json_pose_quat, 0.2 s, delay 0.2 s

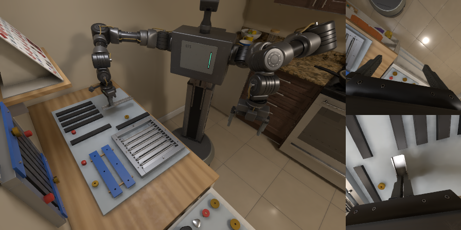R 475 -424 937, 1 1 -100, -42 -91 -2, 4. L 518 345 1119, 0 0 -100, 0 100 0, 110. Base. Camera 1106 262 1621, -69 -28 -66, -41 91 4
{"right": {"position": [0.475, -0.424, 0.937], "rotation": [0.007, -0.976, 0.217, -0.002], "gripper": 0.004}, "left": {"position": [0.518, 0.345, 1.119], "rotation": [0.000, 0.000, -1.000, 0.000], "gripper": 0.110}, "base": [0.000, 0.000, 0.000]}

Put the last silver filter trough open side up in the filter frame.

{"right": {"position": [0.525, -0.334, 0.937], "rotation": [0.016, -0.976, 0.217, -0.001], "gripper": 0.009}, "left": {"position": [0.517, 0.345, 1.119]}}
